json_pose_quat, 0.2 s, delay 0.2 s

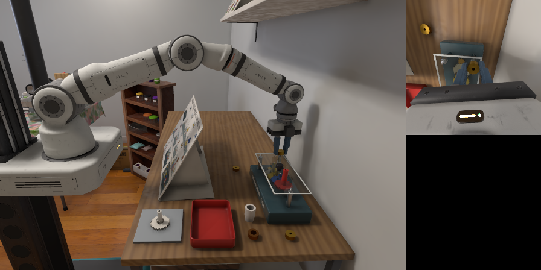R 780 80 922, -1 0 -100, 99 14 -1, 26. Base. Camera 459 -706 1324, 4 92 -39, 100 -4 1
{"arm": {"position": [0.780, 0.080, 0.922], "rotation": [0.005, -0.654, -0.756, 0.001], "gripper": 0.026}, "base": [0.000, 0.000, 0.000]}

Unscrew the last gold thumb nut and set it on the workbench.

{"arm": {"position": [0.781, 0.079, 0.925], "rotation": [0.002, -0.381, -0.925, 0.000], "gripper": 0.000}}
